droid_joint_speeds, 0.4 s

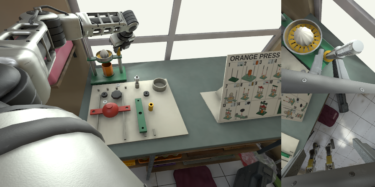R joints 124 33 -109 73 -63 99 -143, 505 -212 407, 0 0 -100, 0 -100 0, 110. L joints 79 63 -88 73 52 -83 -85, 503 568 177, 9 56 -82, 99 -16 0, 21. Torso joints 468. Base. Head 41 48. Camera 99 52 539, 50 44 -74, 66 -75 0

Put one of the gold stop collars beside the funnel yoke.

[0.00, 0.00, 0.00, 0.00, 0.00, 0.00, 0.00, 0.00, -0.04, -0.01, -0.01, -0.01, -0.01, 0.04, 0.03, 0.99, 0.000, 0.000, 0.000, 0.000, 0.00, 0.00]
